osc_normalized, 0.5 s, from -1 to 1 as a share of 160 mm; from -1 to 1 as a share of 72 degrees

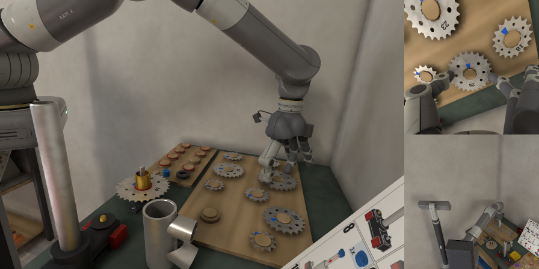R 698 -289 40, 0 0 -100, 97 23 0, 75, tips 0 -51 176, 30 117 164, 0 48 178, -30 117 164. Camera 259 -678 320, 43 85 -31, 90 -44 4

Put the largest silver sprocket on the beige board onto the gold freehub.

[-0.026, 0.001, 0.100, 0.000, 0.000, 0.000, 0.21, 0.000, 0.036, -0.006, 0.000, -0.077, 0.048, 0.000, -0.049, -0.007, 0.000, -0.077, 0.048]
